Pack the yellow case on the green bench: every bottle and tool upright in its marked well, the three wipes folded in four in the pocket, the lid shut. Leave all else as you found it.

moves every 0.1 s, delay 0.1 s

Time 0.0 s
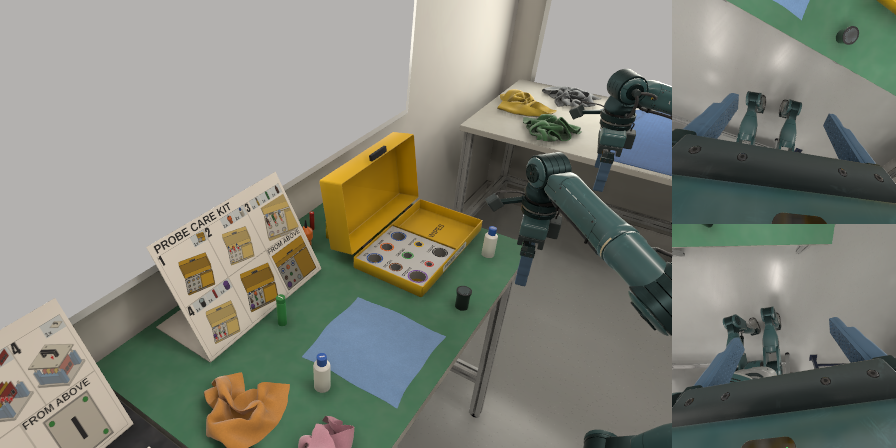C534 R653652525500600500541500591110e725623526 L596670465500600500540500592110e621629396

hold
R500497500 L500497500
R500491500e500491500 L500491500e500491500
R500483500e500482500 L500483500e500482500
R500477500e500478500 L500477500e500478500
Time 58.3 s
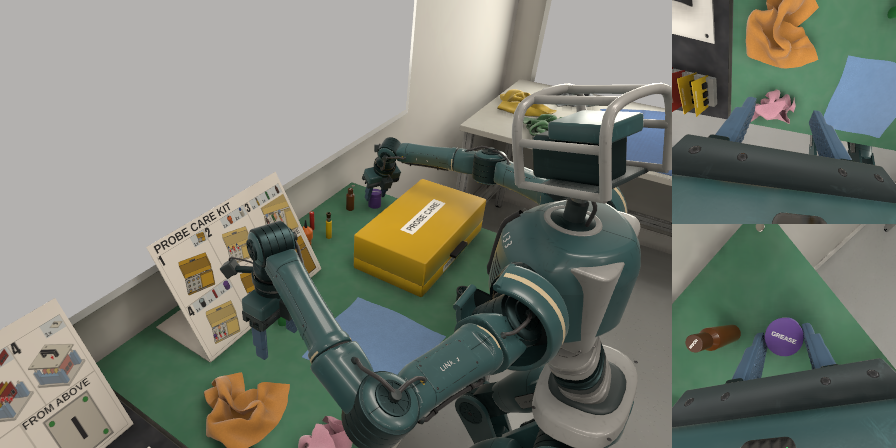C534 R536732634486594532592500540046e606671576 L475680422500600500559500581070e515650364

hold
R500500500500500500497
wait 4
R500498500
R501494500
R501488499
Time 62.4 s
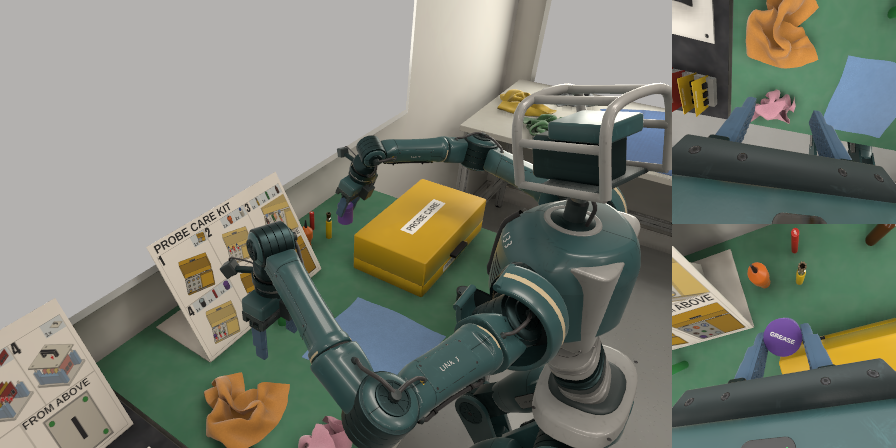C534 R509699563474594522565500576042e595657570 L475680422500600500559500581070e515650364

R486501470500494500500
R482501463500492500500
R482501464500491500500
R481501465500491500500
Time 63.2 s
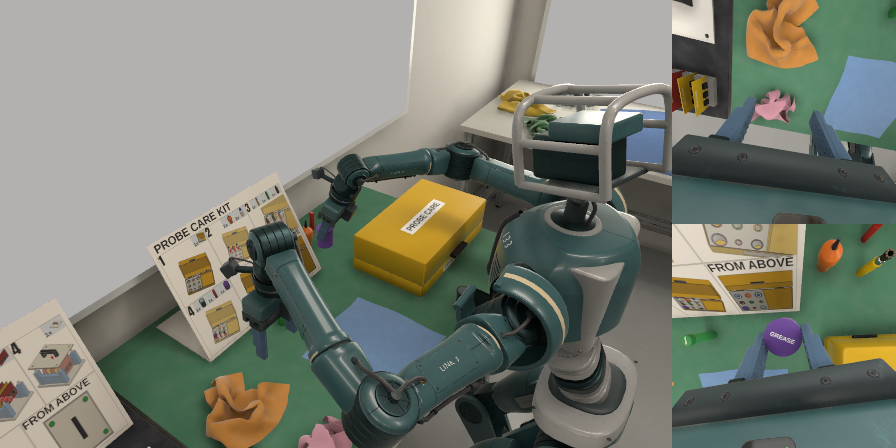C534 R492700533469594515544500590042e578656553 L475680422500600500559500581070e515650364

R480503466500491500500
R480507467500490500500
R482513470500490500500
R487518478500493500500
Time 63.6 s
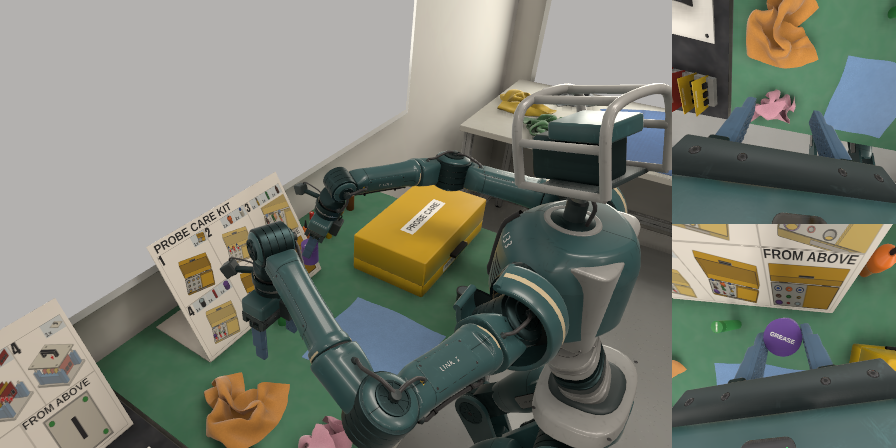C534 R483704519467594511531500595042e571658541 L475680421500600500559500581070e515650364

R492522486
R496524493
R498525497
R499525499
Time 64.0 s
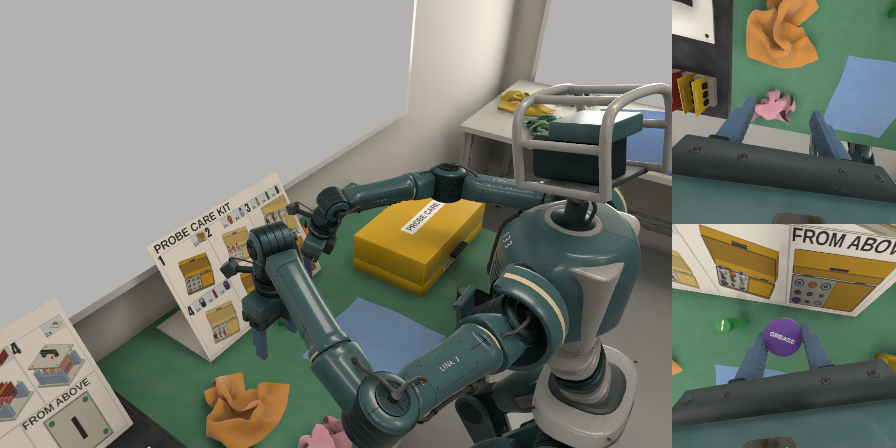C534 R481714515467594510528500596042e569663537 L475680422500600500559500581070e515650364

R499526500
R499526500
R500525500
R500518500
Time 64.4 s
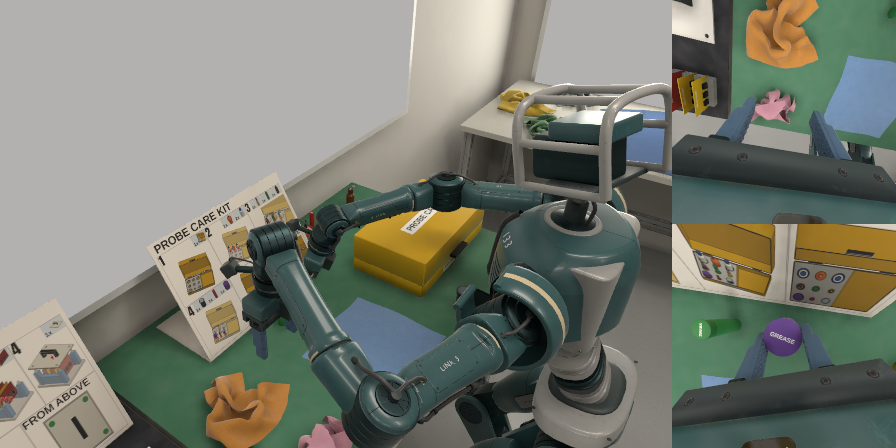C534 R481726515467594510528500596042e569668536 L475680422500600500559500581070e515650364

R500512500
R500507500
R500506500
R500504500
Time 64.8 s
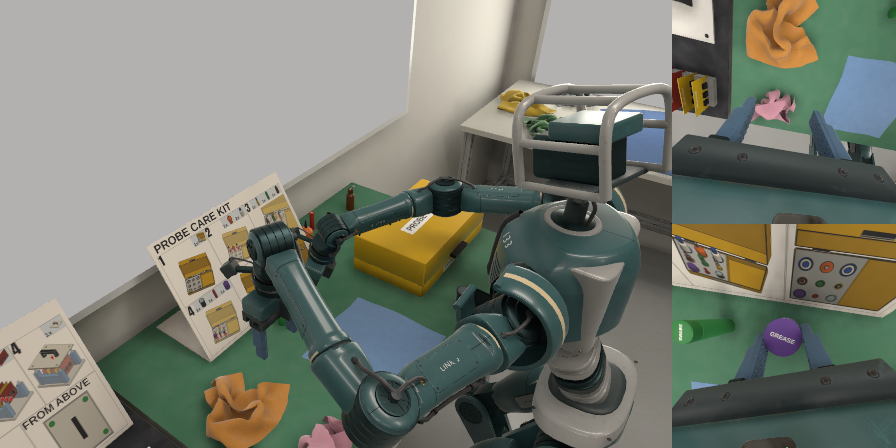C534 R481730515467594510528500596042e569671535 L475680422500600500559500581070e515650364

R500503500
hold
R500501500
hold
hold
R500501500500500500520
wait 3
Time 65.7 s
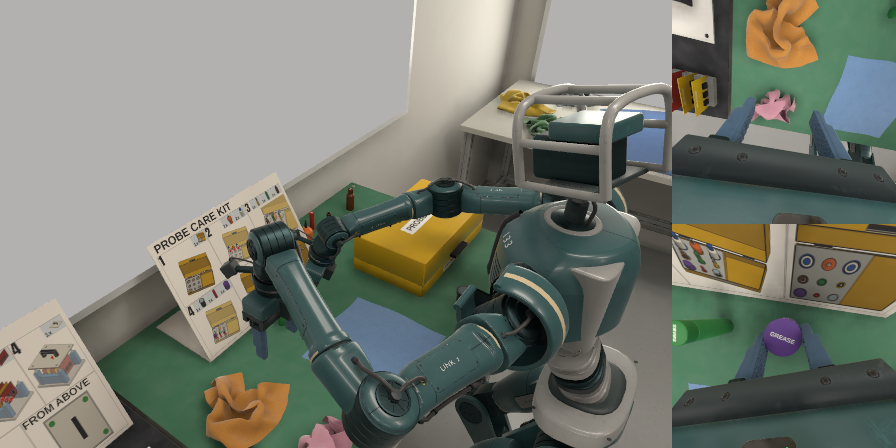C534 R481731515467594510528500596042e569671535 L475680422500600500559500581070e515650364

hold
hold
hold
hold
